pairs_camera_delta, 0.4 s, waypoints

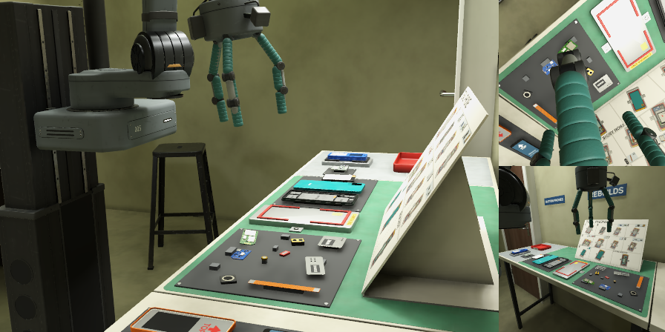R -2 -85 959, 17 97 19, 25 -23 94, 110. Base. Camera 358, -3 -98 -22

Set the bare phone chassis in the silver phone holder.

position x=+39 y=+15 z=+68 rotation rx=-3.4 ry=-24.5 rz=-3.5 | base forward=+0 left=+0 turn_left=+0.0
